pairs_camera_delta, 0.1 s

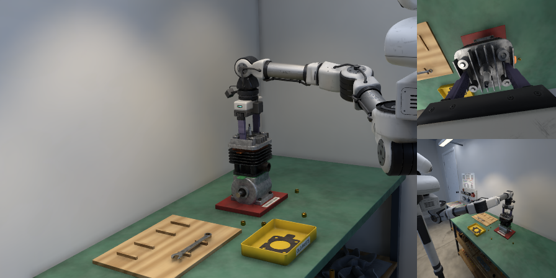R 135 -13 1810, 6 97 25, 55 -24 80, 79. Base. Camera 680, -6 -97 -25

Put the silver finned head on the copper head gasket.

position x=+1 y=+6 z=+1 rotation rx=+0.0 ry=+0.0 rz=+0.1 grip=-14 | base forward=+0 left=+0 turn_left=+0.0
